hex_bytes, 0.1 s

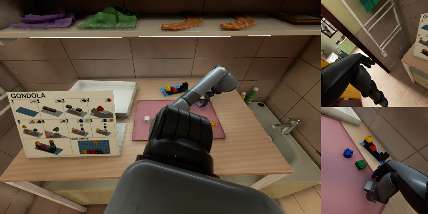R 253 556 612, -1 100 0, -48 0 88, 42, tips 17 17 124, 26 76 125, 6 76 125, -13 40 67. L -507 246 -32, 0 100 0, 96 0 -27, 96, tips 17 13 122, 29 -106 123, 6 -107 125, -18 -107 121. Base. Head -75 45. Camera 594, 0 70 71, 100 0 0

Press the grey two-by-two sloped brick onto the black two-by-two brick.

7FA7FF8288008008008EB800800800800800800800800800800800800800800800800800800000800800800800800800800800800800800800800800800800800
